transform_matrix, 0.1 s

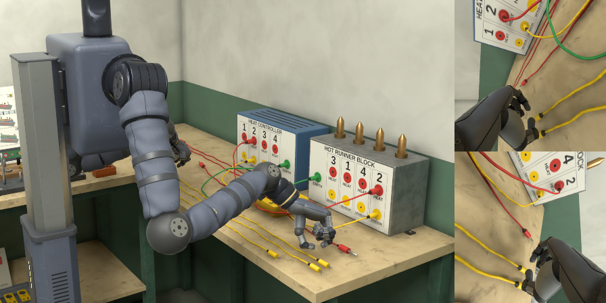R 437 -419 884, -7 -50 -86, 99 -15 0, 6, tips 17 31 107, 18 62 108, 6 43 74, -10 40 66, -21 39 60. L 388 331 884, -13 50 -86, -97 -24 0, 6, tips 17 -32 106, 18 -63 108, 6 -43 74, -10 -40 66, -22 -39 59. Base. Camera -403 -1475 1542, 46 84 -29, 87 -49 0
right matrix: 0.130 0.989 -0.073 0.437 0.850 -0.149 -0.505 -0.419 -0.510 0.003 -0.860 0.884; gripper: 0.006; thumb: 0.017 0.031 0.107; index: 0.018 0.062 0.108; middle: 0.006 0.043 0.074; ring: -0.010 0.040 0.066; little: -0.021 0.039 0.060
left matrix: 0.203 -0.971 -0.126 0.388 -0.831 -0.239 0.501 0.331 -0.517 0.003 -0.856 0.884; gripper: 0.006; thumb: 0.017 -0.032 0.106; index: 0.018 -0.063 0.108; middle: 0.006 -0.043 0.074; ring: -0.010 -0.040 0.066; little: -0.022 -0.039 0.059
base: 0.000 0.000 0.000

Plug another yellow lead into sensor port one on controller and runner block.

right matrix: 0.128 0.989 -0.077 0.437 0.846 -0.149 -0.511 -0.420 -0.517 0.000 -0.856 0.871; thumb: 0.017 0.031 0.106; index: 0.018 0.063 0.107; middle: 0.006 0.044 0.074
left matrix: 0.205 -0.970 -0.130 0.388 -0.830 -0.243 0.502 0.330 -0.518 0.005 -0.855 0.871; index: 0.018 -0.063 0.107; middle: 0.006 -0.044 0.074
